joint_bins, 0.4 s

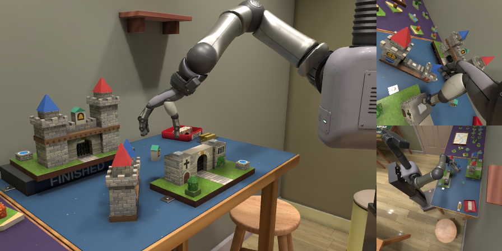R joints 129 22 55 111 79 59 -84, 503 10 152, 0 4 -100, 100 -8 0, 69, tips 13 -2 104, 18 80 105, 3 80 105, -11 81 103. Torso joints 810. Base. Camera 344 741 352, 12 -96 -24, -99 -12 0

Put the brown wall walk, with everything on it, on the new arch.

107 106 147 66 159 111 39 220 128 128 128 128 128 128 128 128 128 128 128 128 128 128 128 128
